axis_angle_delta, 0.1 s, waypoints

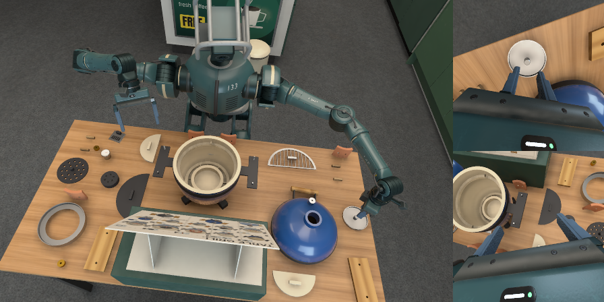R 352 -249 1077, 51 22 -83, 41 -91 0, 110. L 487 625 844, 2 1 -100, 86 -52 1, 36. Base. Camera 965 71 1879, -56 -1 -83, -9 99 5

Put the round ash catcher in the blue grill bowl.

right position: 0.0 0.0 0.1
left position: 0.4 0.3 -0.2; rotation: -0.29 -0.79 0.54 0.5
base: 0.0 0.0 0.0
